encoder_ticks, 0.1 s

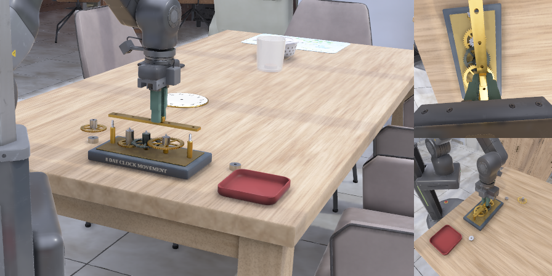R joints 46 40 91 0 48 85, 342 -385 868, 0 0 -100, 75 -66 0, 14. Torso joints 426. Base. Camera -1093 -39 1301, 90 -29 -31, -29 -95 4
2571,2507,3089,2049,2596,3017,14,426,0,0,2048

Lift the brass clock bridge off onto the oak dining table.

2565,2557,2994,2050,2640,3023,0,426,0,0,2048
